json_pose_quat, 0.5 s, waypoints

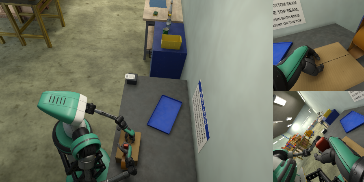R 252 -240 1110, -41 91 -6, 91 41 -4, 0, tips 18 39 124, 20 36 75, 5 34 74, -8 28 72, -23 26 70. L 374 -184 907, -30 -40 -87, -78 63 -2, 9, tips 19 -30 123, 16 -65 124, 6 -43 72, -10 -40 64, -21 -40 57. Base. Camera 2 -822 2457, 36 54 -76, 86 -52 3
{"right": {"position": [0.252, -0.240, 1.110], "rotation": [0.581, -0.408, -0.604, -0.362], "gripper": 0.000, "thumb": [0.018, 0.039, 0.124], "index": [0.020, 0.036, 0.075], "middle": [0.005, 0.034, 0.074], "ring": [-0.008, 0.028, 0.072], "little": [-0.023, 0.026, 0.070]}, "left": {"position": [0.374, -0.184, 0.907], "rotation": [0.230, 0.413, -0.873, 0.119], "gripper": 0.009, "thumb": [0.019, -0.030, 0.123], "index": [0.016, -0.065, 0.124], "middle": [0.006, -0.043, 0.072], "ring": [-0.010, -0.040, 0.064], "little": [-0.021, -0.040, 0.057]}, "base": [0.000, 0.000, 0.000]}

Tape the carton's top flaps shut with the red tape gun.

{"right": {"position": [0.272, -0.217, 1.130], "rotation": [0.584, -0.438, -0.603, -0.320], "thumb": [0.018, 0.059, 0.118], "index": [0.020, 0.035, 0.070], "middle": [0.005, 0.033, 0.070], "ring": [-0.008, 0.029, 0.066], "little": [-0.024, 0.023, 0.061]}, "left": {"position": [0.373, -0.181, 0.896], "rotation": [0.231, 0.410, -0.875, 0.114], "gripper": 0.020, "thumb": [0.015, -0.022, 0.124], "index": [0.015, -0.071, 0.125], "middle": [0.006, -0.044, 0.072], "ring": [-0.010, -0.040, 0.063], "little": [-0.021, -0.039, 0.057]}}
